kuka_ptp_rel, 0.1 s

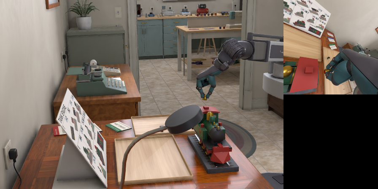R joints -34 98 98 -36 -87 71, 608 245 218, 0 -2 -100, 78 -63 1, 4, tips 15 37 122, 23 57 122, 6 56 122, -8 29 65, -17 30 58. Torso joints 586. Base. Camera 1218 1713 659, -21 -94 -26, -97 23 -3

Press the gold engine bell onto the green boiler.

PTP_REL {A1 -1.04, A2 -0.01, A3 9.9, A4 0.74, A5 1.60, A6 -2.56}
GRIP(0.0)
SET_thumb({thumb_x 0.2, thumb_y 1.9, thumb_z -0.9})
SET_index({index_x 0.3, index_y -0.9, index_z -1.0})
SET_ring({ring_x -0.7, ring_y -0.4, ring_z -1.0})
SET_little({little_x 0.2, little_y 0.0, little_z -1.0})
